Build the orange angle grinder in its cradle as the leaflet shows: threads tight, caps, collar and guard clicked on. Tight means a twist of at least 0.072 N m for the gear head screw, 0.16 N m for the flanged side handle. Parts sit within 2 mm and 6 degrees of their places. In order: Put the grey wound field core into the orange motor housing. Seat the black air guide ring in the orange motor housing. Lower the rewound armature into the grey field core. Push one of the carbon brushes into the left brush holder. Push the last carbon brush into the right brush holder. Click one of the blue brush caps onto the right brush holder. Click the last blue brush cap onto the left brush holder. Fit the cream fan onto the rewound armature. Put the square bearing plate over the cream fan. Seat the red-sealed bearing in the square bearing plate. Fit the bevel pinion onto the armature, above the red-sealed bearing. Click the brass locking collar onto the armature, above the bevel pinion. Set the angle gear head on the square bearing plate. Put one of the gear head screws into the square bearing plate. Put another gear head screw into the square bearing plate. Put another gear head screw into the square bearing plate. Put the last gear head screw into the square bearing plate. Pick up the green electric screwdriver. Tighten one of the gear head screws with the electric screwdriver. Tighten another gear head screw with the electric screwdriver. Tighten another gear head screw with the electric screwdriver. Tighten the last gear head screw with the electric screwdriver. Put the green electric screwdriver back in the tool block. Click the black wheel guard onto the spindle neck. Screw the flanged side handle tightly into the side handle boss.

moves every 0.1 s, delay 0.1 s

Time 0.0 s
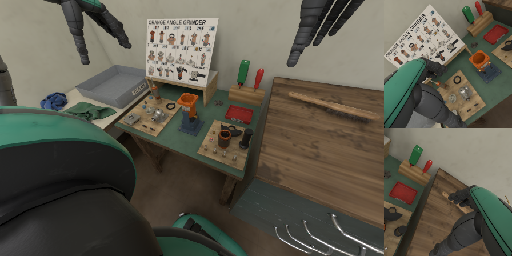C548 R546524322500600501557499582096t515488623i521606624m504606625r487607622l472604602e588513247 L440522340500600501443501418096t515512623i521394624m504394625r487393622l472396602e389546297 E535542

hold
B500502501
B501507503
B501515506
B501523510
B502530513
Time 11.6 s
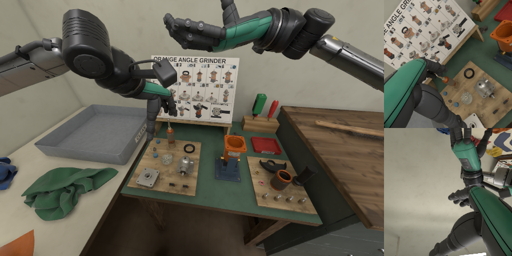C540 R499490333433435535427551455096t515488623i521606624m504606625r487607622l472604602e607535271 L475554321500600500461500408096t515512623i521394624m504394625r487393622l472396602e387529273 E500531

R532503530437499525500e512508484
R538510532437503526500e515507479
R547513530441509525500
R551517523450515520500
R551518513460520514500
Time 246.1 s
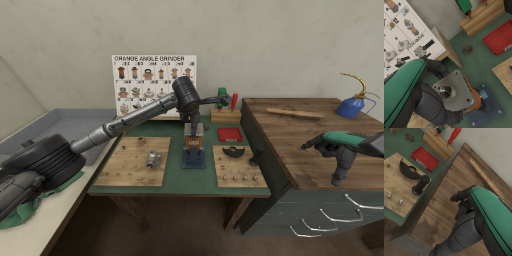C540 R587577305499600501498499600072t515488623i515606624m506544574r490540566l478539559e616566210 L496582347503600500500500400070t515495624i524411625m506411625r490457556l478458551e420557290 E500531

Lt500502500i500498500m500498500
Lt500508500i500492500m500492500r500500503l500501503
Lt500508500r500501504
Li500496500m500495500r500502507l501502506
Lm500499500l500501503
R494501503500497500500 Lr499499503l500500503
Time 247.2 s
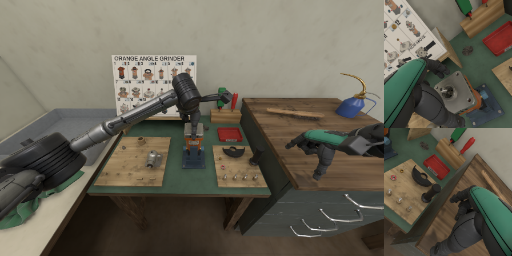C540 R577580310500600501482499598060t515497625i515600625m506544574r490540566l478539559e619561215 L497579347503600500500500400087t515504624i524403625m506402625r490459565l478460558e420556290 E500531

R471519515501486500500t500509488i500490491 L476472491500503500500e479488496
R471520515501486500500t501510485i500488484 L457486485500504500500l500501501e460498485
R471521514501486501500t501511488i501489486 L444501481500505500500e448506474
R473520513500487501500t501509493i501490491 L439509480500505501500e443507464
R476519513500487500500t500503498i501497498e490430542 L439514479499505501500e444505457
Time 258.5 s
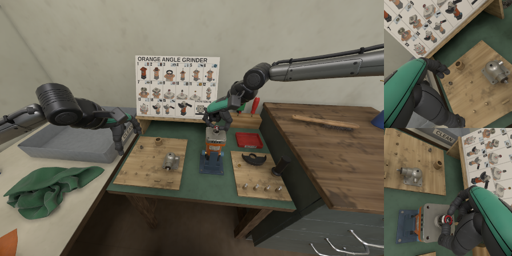C540 R519576341512599499419510558008t517530607i518562608m506545565r490542558l478541553e593503274 L442578328501600500483500401087t515504624i524403625m506402625r490460566l478461560e373548249 E500531

R500505500501500500500
R500504500
R500503500
R500503500
R500503499
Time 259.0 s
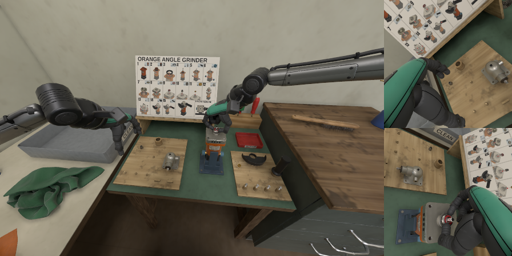C540 R519578342512599500419510558008t517530607i518562608m506545565r490542558l478541553e593503275 L442578328501600500483500401087t515504624i524403625m506402625r490460566l478461560e373548249 E500531

hold
hold
hold
Li498499500m499506499
Lt500503500i496496500m498528492
Lt500506499i493493499m499548471
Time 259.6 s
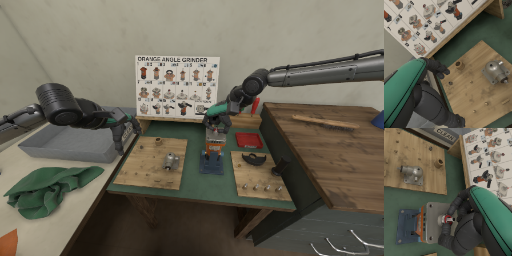C540 R519579342512599500419509558008t517530607i518562608m506545565r490542558l478541553e593504275 L442578328501600500483500401085t515504624i523402625m506407625r490460566l478461560e373548249 E500531

Lt500507499i493494499m501543456
Li496497499m502523464
hold
Lm500502493
Lm500500495
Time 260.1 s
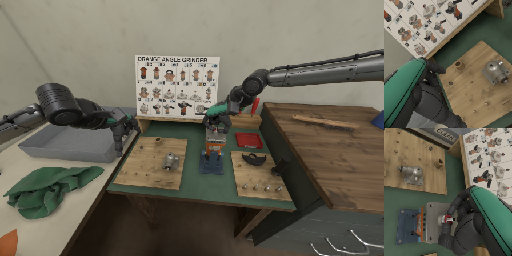C540 R519579341512599500419509558008t517530607i518562608m506545565r490542558l478541553e593504275 L442578328501600500483500401071t515512623i516395624m506457578r490460566l478461560e373548249 E500531

Rt500502499i501496498m500500499
Rt500501500i500498500m500500499
Rt500499500i500501500m500500501
Rt500498500i500502500m500500501
Rt500498499i500503500
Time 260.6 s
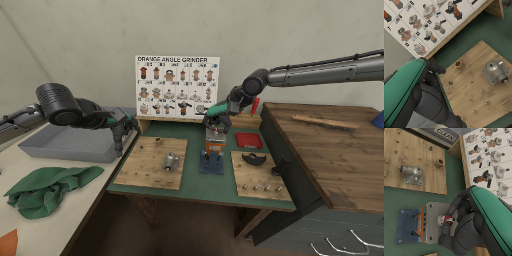C540 R519579341512599500419510558009t517529607i518562608m506545565r490542558l478541553e593504275 L442578328501600500483500401071t515512623i516395624m506457574r490460566l478461560e373548249 E500531

Rt500497500i500503501
Rt500495500i499507500m500500501r500500501l500500501
Rt499495500i498509500m500499505r500500502
Rm500500506l501497503
Ri500502500m500500505r500497504l501498504
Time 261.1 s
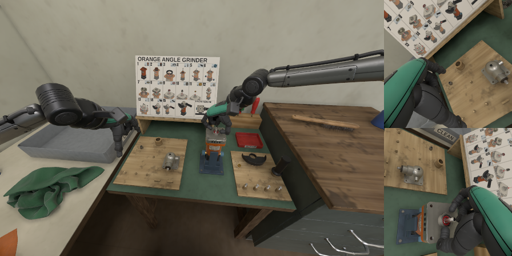C540 R519579341512599500419510558020t517523607i517571608m506544569r490542559l478541553e593504275 L442578328501600500483500401071t515512623i516395624m506457574r490460566l478461560e373548249 E500531

R500500500i500499500m500500504r500498504 L500500501
Rl500500502 L497504509
R500498500r500500502l500500502 L494509517500501500500t500493502i499503501
R500488500r500500502 L492514521t500487501i499508501
R502476500r500500502l500500502 L492516521500501500500t501485500i500512501
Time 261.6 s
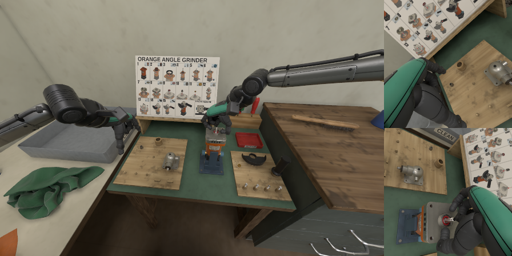C540 R519578341512599500419510558020t516522607i517571608m506544574r490540564l479539558e592504275 L440581333501600500482500402067t515508624i515397625m506457574r490460566l478461560e374549251 E500531

R510469496500501501500 L493518519501502500500t500490497i500512498
R520470490500502502500 L493519518t500492492i500512491
R536478482501504502500 L494520518t501489485i501513483
R550489477501505503500 L494520518500501501500t501490486i501511486
R556497474500505503500 L494520517t501489490i501510492
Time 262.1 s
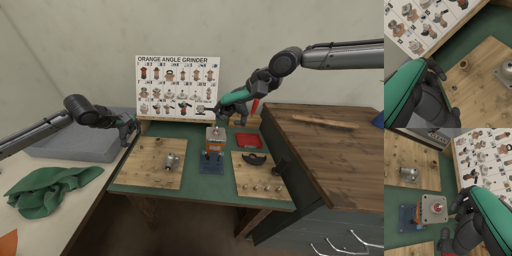C540 R530565336509600501422506562020t516523606i517571608m506544574r490540566l479539560e602502265 L436592343501600500480500402034t516487613i516421612m506457574r490460566l478461560e377554254 E500531

R557501473500505503500 L494520517501501500500t500490496i501510498
R556503473500505503500 L494521517501501500500i501506499
R554505473499505503500 L494522517501501500500t500498500i500503500
R549505476499505502500 L494522517500501500500i500501500
R542505479499504502500 L494522516500501500500t501500500
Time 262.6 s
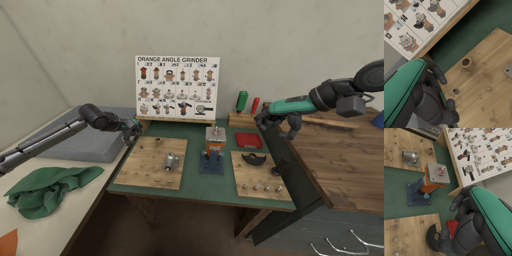C540 R559566322502600502428500569020t516522606i517571608m506544574r490540566l479539560e622522239 L432603353501600500478500402018t516477607i517431608m506457574r490460566l478461560e380559257 E500531

R531504485499503501500 L494522516501501500500t500501500
R521503490499502500500 L494523515501501500500t500498499i500504499m500500499r500500499l500499499
R511502495 L494524514501501500500t500498500i500501500m500499500r500500501l501500500
R504501498 L495524513500501500500t500497499i500502499m500500499r500501500
R501500500500500500500 L496521510500501501500t500499500i500498500m500500501r500500501
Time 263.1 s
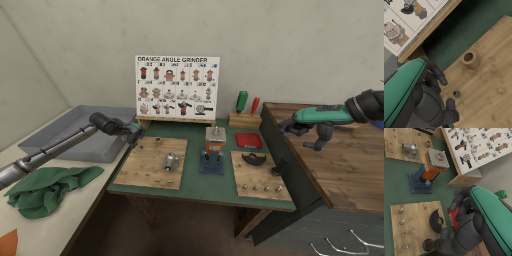C540 R571568316500600501431499572020t516522606i517571608m506544574r490540566l479539560e624541226 L429616361501600500476501403016t517475606i517433607m506456574r490460566l479461559e385564261 E500531

L498518507
L499514503e502502502
L499510501501500500500
L499505500
hold
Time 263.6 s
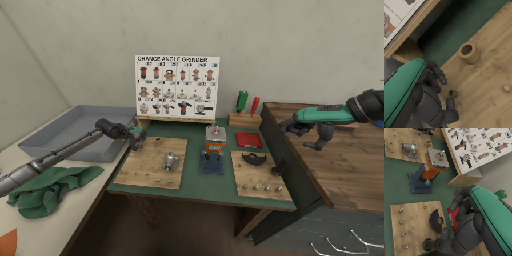C540 R572567316500600501431499572020t516522606i517571608m506544574r490540566l479539560e624541226 L428624363500600501475501403016t517475606i517431607m506457575r490460566l479461560e387566263 E500531

hold
L500500500
L500502500
L499504500
L499505500
L499505500
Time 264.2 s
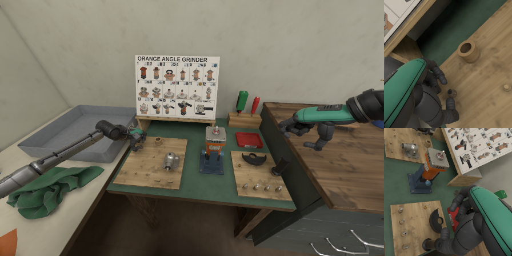C540 R572568316500600501431499572020t516522606i517571608m506544574r490540566l479539560e624541226 L428625363500600501475501403016t517475606i517431607m506457575r490460566l479461560e387566263 E500531

L500505500
L500505500
L500506500
L500505500
L500505500
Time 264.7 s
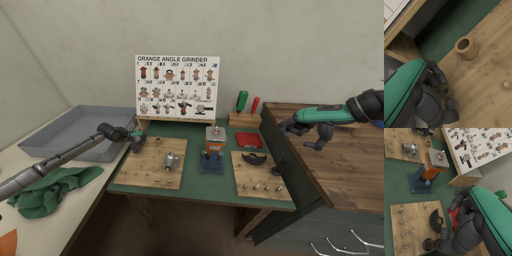C540 R572568316500600501431499572020t516522606i517571608m506544574r490540566l479539560e624541226 L427628363500600501475501403016t517475606i517431607m506457575r490460566l479461560e388567263 E500531

L500504500
L500504500
hold
L500501499
Lt501497500i500502500
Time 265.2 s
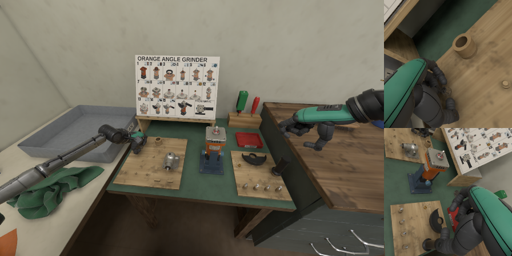C540 R572568316500600501431499572020t516522606i517571608m506544574r490540566l479539560e624541226 L428630363500600501475501403016t517475606i517431607m506457575r490460566l479461560e389568263 E500531

Lt501495500i500504500
Li500504501
Li500504501
Li501505500
Lt500499500i501505500
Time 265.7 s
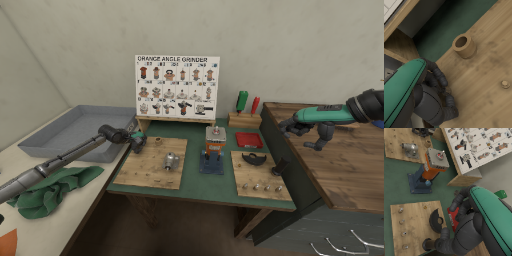C540 R572568316500600501431499572020t516522606i517571608m506544574r490540566l479539560e624541226 L428630363500600501475501403008t518470606i518436608m506457575r490460566l479461560e389568263 E500531

Lt500498500i501505500
Lt500497500i500505500
Lt500499500i499500500
Lt500499499i500501499m500500499r500500499l500500499
Lt500497498i500503498m500500497r500500497l500500498
Ll501500497
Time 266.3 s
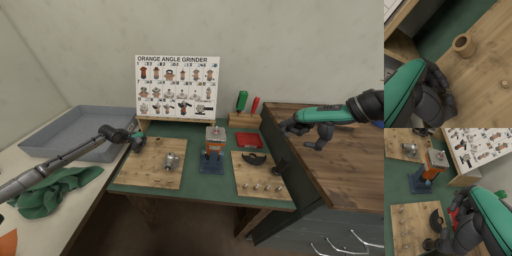C540 R572568316500600501431499572020t516522606i517571608m506544574r490540566l479539560e624541226 L428630363500600501475501403005t518468607i518440608m506456574r490460566l479461559e389568263 E500531

Lm500500497r500500497
Lm500500497r500500497l501500497
Li501504499m500500497r500500497
Lm500500497r500500497l500499498
hold
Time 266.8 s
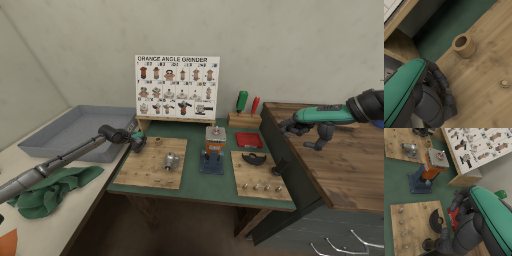C540 R572568316500600501431499572020t516522606i517571608m506544574r490540566l479539560e624541226 L428630363500600501475501403004t518468606i518440608m506456569r490460561l479461555e389568263 E500531

L500498500m500500497r500499498l500499499
L500492500
L500490500
L500493500
Lm500499500r499499499l500499499
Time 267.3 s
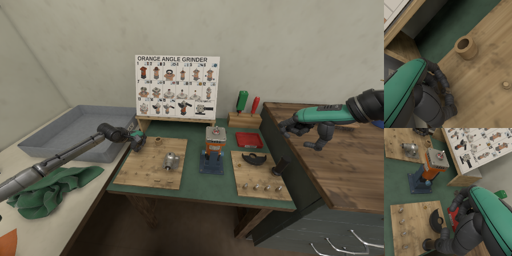C540 R572568316500600501431499572020t516522606i517571608m506544574r490540566l479539560e624541226 L427628363500600501475501403004t518467606i519440608m506456566r490459559l479460554e388567263 E500531

Lm500499499
Li500505498
L503495499500502499500r500499499
L509487498500504500500
L518478496500506500500
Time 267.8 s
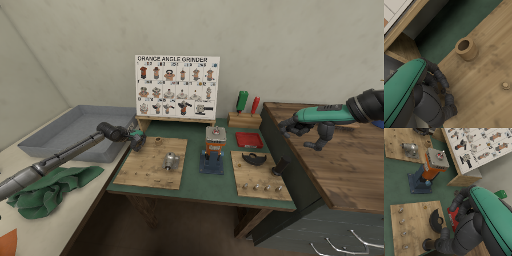C540 R572568316500600501431499572020t516522606i517571608m506544574r490540566l479539560e624541226 L428626363501600501473501404005t518467606i518440608m506455565r490458558l478459553e388567263 E500531

L527472493500508500500
L535469490500511500500
L544465489500514500500
L550463487500515500500
L552463486500515500500e511492517
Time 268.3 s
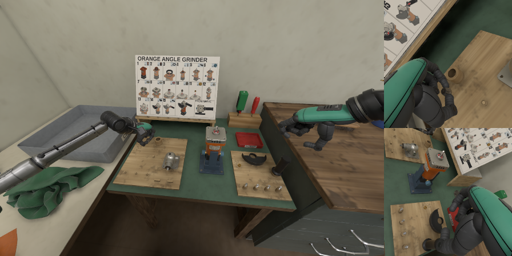C540 R572568316500600501431499572020t516522606i517571608m506544574r490540566l479539560e624541226 L444612359500600501458501409004t518467606i518441608m506455565r490458558l478459553e389565266 E500531

L554464486500515500500e515491520
L554464486500515500500
L554465486500515500500
L554465486500515500500
L555466486500515500500
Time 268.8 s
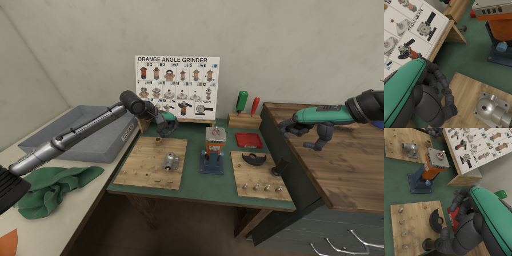C540 R572568316500600501431499572020t516522606i517571608m506544574r490540566l479539560e624541226 L473593352500600502434501425004t518467606i518441608m506455565r490458558l478459553e397561277 E500531

L555466486500515500500
L554468486500515499500
L553470486500514499500
L548476487500513500500e534485517
L542483489500511500500
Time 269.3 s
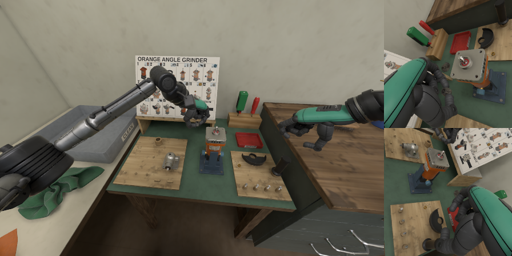C540 R572568316500600501431499572020t516522606i517571608m506544574r490540566l479539560e624541226 L503575345501600501416502446004t518467606i518441608m506455565r490458558l478459553e416556289 E500531

L531493492500508500500
L518504495500505499500
L508508498500502499500
hold
hold
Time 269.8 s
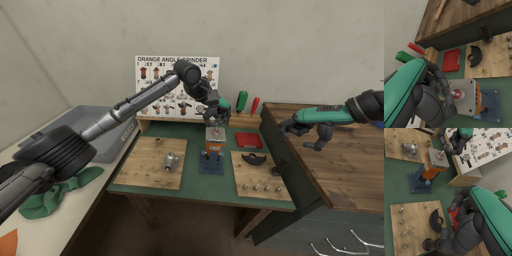C540 R572568316500600501431499572020t516522606i517571608m506544574r490540566l479539560e624541226 L517573341501600501410501457004t518467606i518441608m506455565r490458558l478459553e426553293 E500531

hold
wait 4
L499500499
hold
hold
hold
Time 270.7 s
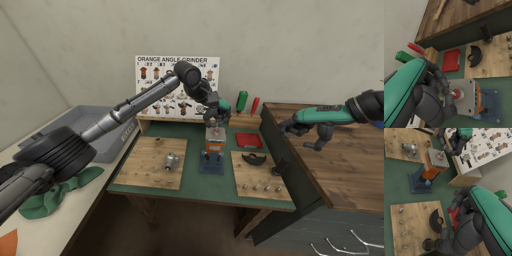C540 R572568316500600501431499572020t516522606i517571608m506544574r490540566l479539560e624541226 L517573341501600501410502457004t518467606i518441608m506455565r490458558l478459553e426553293 E500531

L500500500501500500500
L501500500
L501501500501500500500
L502502500502500499500
L501503500
L500504500t500498499i501505497
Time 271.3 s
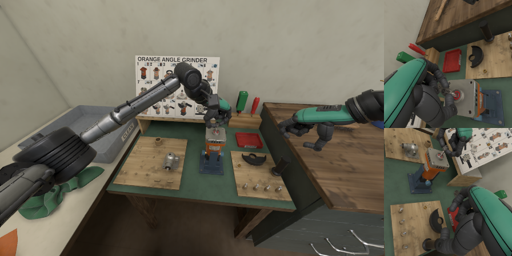C540 R572568316500600501431499572020t516522606i517571608m506544574r490540566l479539560e624541226 L518574341502600504410503457004t518467606i518441608m506455565r490458558l478459553e426554292 E500531

L500505500
L500505500
L500505500
L500505500
L500504500
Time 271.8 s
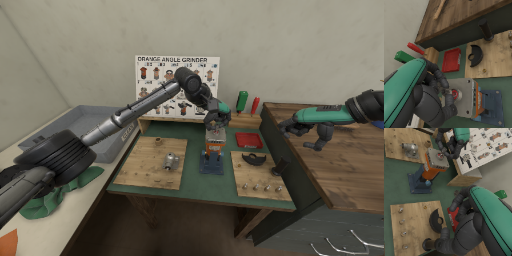C540 R572568316500600501431499572020t516522606i517571608m506544574r490540566l479539560e624541226 L518577342502600504410504457005t518468607i518441608m506455565r490458558l478459553e425555292 E500531

L499504500
L499505500
L500505499
L500504499
L500504500
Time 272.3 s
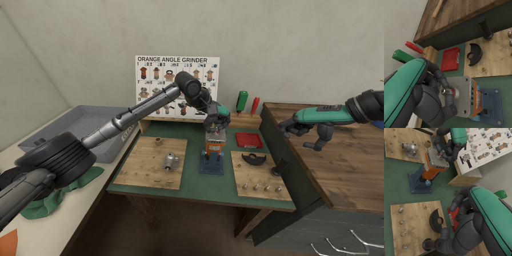C540 R572568316500600501431499572020t516522606i517571608m506544574r490540566l479539560e624541226 L518579341502600504410504457005t518468607i518441608m506455565r490458558l478459553e425557291 E500531

L500503500
L500502500
L500501500
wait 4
R501500501
R501501501500499501500
R501502502
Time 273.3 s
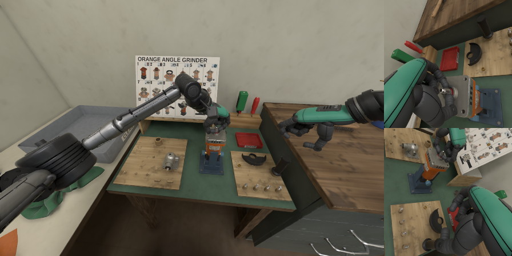C540 R572568316500600501431499572020t516522606i517571608m506544574r490540566l479539560e624541226 L518581342502600504410504457005t518468607i518441608m506455565r490458558l478459553e425557291 E500531

R500503503500499501500e500502501
R500503503500499502500e499506503
R500504504500498502500e499508504
R499505504500498502500e499506504
R498505505500498502500e499505505
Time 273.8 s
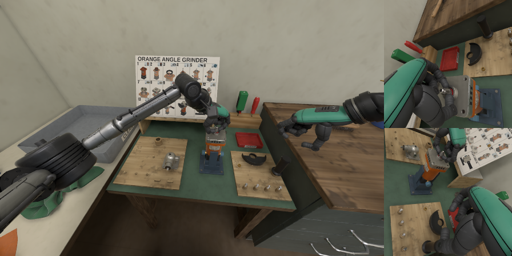C540 R572569317497600501429497570020t516522606i517571608m506544574r490540566l479539560e624543227 L518580342502600504410504457005t518468607i518441608m506455565r490458558l478459553e425557291 E500531

R498505506500497502500e498507508
R496505506500496502500e498508509
R495505507500496502500e498507510
R494506507500496502500e498506510
R492505508501495501500
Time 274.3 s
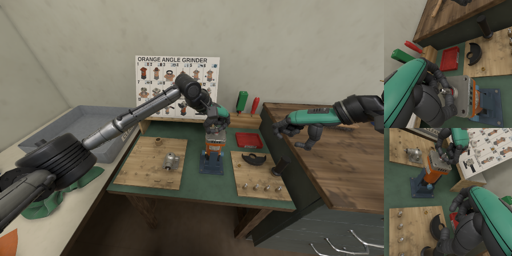C540 R570573321493600500425495566020t516522606i517571608m506544574r490540566l479539560e623546232 L518581342502600504410504457005t518468607i518441608m506455565r490458558l478459553e425557291 E500531

R491505508501494501500e497504513
R491505508500494500500e498502512
R491504508500494500500e498500513
R491504508501494500500e498498512 L499501500
R492503508501494499500e498498511
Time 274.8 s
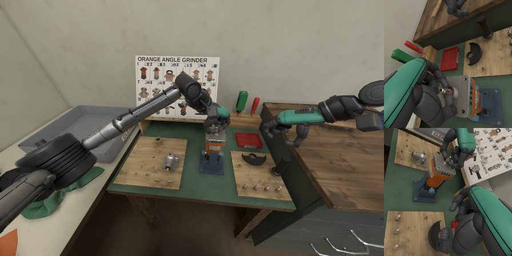C540 R565575325492600500418494557020t516522606i517571608m506544574r490540566l479539560e622548238 L518580342502600504410504457005t518468607i518441608m506455565r490458558l478459553e425557291 E500531

R493502507501495498500e497496513
R493502506500495498500e498496511
R494502506501495498500e498495510
R495502505501496498500e498495509 L500501500
R496501505501497498500e499494506
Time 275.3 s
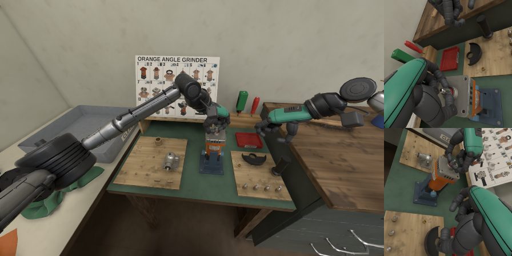C540 R561577329496600501412496547020t516522606i517571608m506544574r490540566l479539560e620546246 L518580342502600504410504457005t518468607i518441608m506455565r490458558l478459553e425557291 E500531

R497501504500497498500e499494506
R499500503500498498500e499495505
R499500502501498498500e499497504
R499500502e499498503
hold
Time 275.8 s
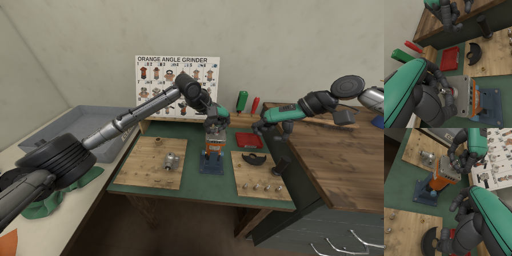C540 R560577330499600501410499543020t516522606i517571608m506544574r490540566l479539560e619544248 L518580342502600504410504457005t518468606i518441608m506455565r490458558l478459553e425557291 E500531

R500499500500500500500
R500500500
hold
R500500500
Li501504498
Lt500499500i500501500
Lt500501500i500499500
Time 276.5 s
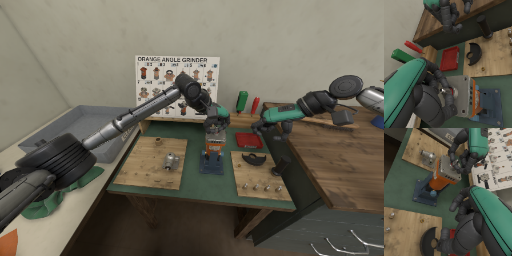C540 R560577331500600502410499543020t516522606i517571608m506544574r490540566l479539560e619544248 L518581342502600504410504457005t518468606i518441608m506455565r490458558l478459553e425557291 E500531

Lt500502500i500498500
Lt500503501i500498500
Lt500503501i499497500
Lt500507501i499492500m500500502r500501502l500501501
Lt500508501i499491500m500501505r500502503l500501504
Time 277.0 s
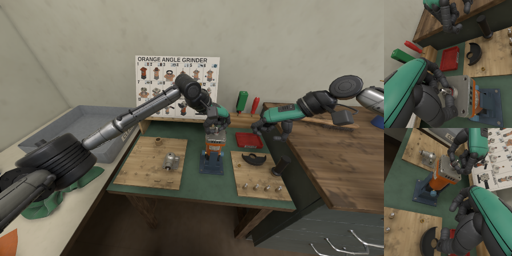C540 R560577331500600502410499543020t516522606i517571608m506544574r490540566l479539560e619544248 L518581342502600504410504457008t518470606i518438607m506455565r490458558l478459553e425558291 E500531

Lt499508501m500500506r500503504
Lt500504500i500499500m500500506r500502503l500500503
R499502501t501503500i501496500 Lt500498499m500500504r500500502
R495513503t501505500i501495500 Lr500500502l500500502
R491526506 L500497499t500497500m500500502r500500502
